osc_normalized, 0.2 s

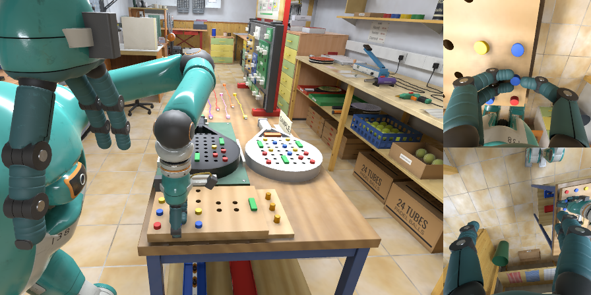R 353 -262 309, 0 0 -100, 0 100 0, 126, tips 0 -75 146, 12 74 147, -12 74 147. L 387 -10 13, 0 0 -100, 13 -99 0, 8, tips 0 13 129, 12 -13 131, -12 -12 130. Base. Camera 485 -477 445, -2 90 -44, 100 4 4

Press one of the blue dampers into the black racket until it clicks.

[0.000, 0.000, 0.000, 0.000, 0.000, 0.000, -1.00, 0.000, 0.000, 0.000, 0.000, 0.000, 0.000, 0.000, 0.000, 0.000, 0.000, -0.001, -0.002, 0.000, 0.000, 0.000, 0.95, 0.000, 0.000, 0.000, 0.000, 0.011, 0.000, 0.000, 0.011, 0.000, 0.000, 0.000, 0.000]
